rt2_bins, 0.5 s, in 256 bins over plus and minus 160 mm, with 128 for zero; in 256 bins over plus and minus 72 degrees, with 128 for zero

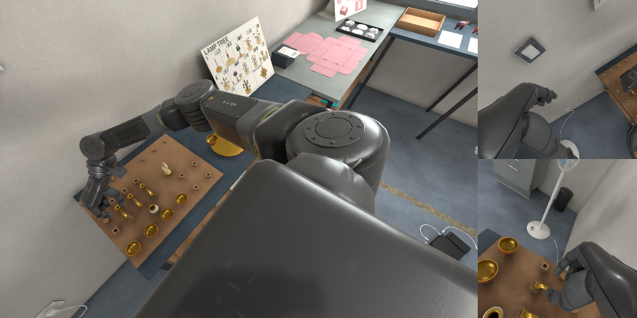R 473 4 91, -18 0 -98, 4 100 0, 13, tips 15 27 125, 16 67 125, 7 44 74, -10 40 66, -22 39 60. L 445 244 541, -26 0 -97, -97 0 26, 96, tips 15 12 123, 21 -106 124, 4 -106 125, -13 -107 122, -28 -104 102. Base. Head -55 57. Camera 34 -55 700, 31 -45 -84, -82 -58 0

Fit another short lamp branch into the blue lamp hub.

0 128 127 126 128 128 128 220 128 128 128 128 128 128 128 128 128 128 128 128 128 128 128 128 128 128 128 128 128 0 128 128 128 128 128 128 128 128 128 128 128 128 128 128 128 128 128 128 128 128
